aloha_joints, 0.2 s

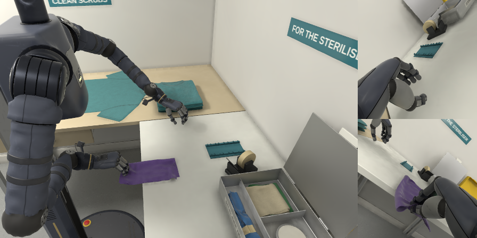R joints -20 25 -74 105 -84 -77 100, 213 -50 887, 52 -2 -85, 85 -4 52, 0, tips 14 39 126, 22 51 126, 3 49 126, -13 47 122, -27 49 109. L joints 47 54 -92 93 -36 -6 99, 517 180 912, 26 -23 -94, -70 63 -35, 34, tips 15 -22 124, 21 -71 126, 4 -72 125, -12 -72 122, -28 -74 109. Torso joints 881. Base. Camera 236 -794 1611, 23 80 -56, 96 -28 -1
[0.829, 0.942, -1.605, 1.620, -0.634, -0.099, 1.733, 0.35, 0.015, -0.022, 0.124, 0.021, -0.071, 0.126, 0.004, -0.072, 0.125, -0.012, -0.072, 0.122, -0.028, -0.074, 0.109, -0.355, 0.440, -1.299, 1.837, -1.471, -1.347, 1.746, 0.00, 0.014, 0.039, 0.126, 0.022, 0.051, 0.126, 0.003, 0.049, 0.126, -0.013, 0.047, 0.122, -0.027, 0.049, 0.109, 0.881, 0.000, 0.000, 0.000]

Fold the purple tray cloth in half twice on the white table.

[0.828, 0.942, -1.605, 1.620, -0.634, -0.098, 1.733, 0.35, 0.015, -0.022, 0.124, 0.021, -0.071, 0.126, 0.004, -0.072, 0.126, -0.012, -0.072, 0.122, -0.027, -0.073, 0.109, -0.368, 0.445, -1.294, 1.874, -1.438, -1.342, 1.711, 0.00, 0.016, 0.054, 0.122, 0.021, 0.042, 0.122, 0.004, 0.044, 0.124, -0.013, 0.047, 0.122, -0.027, 0.049, 0.109, 0.881, 0.000, 0.000, 0.000]
